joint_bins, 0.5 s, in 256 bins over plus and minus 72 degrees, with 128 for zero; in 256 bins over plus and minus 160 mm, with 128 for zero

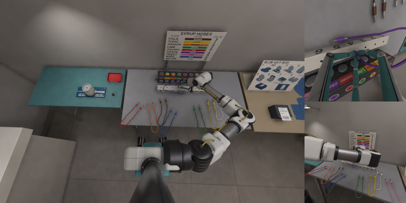R joints 57 59 -74 98 86 -54 -20, 612 -265 76, 23 42 -88, 56 68 47, 9, tips 0 -5 197, 12 7 199, -10 8 198. Torso joints 495. Base. Head 0 68. Camera 31 -9 1145, 37 0 -93, 0 -100 0

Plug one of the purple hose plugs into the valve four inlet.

141 112 118 126 109 96 149 25 128 123 128 138 131 130 119 132 130 128 128 128 128 128 128
